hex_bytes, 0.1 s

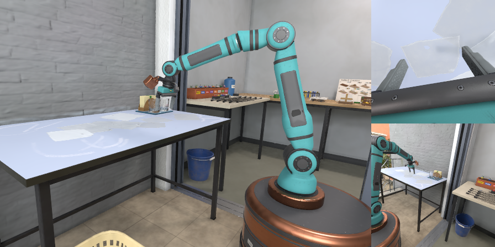R -115 177 1277, -16 97 15, -66 1 -75, 104. Base. Camera 1015, 1 20 98, 100 -4 0

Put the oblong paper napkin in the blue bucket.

7B89288237F17F77C50E0800800800
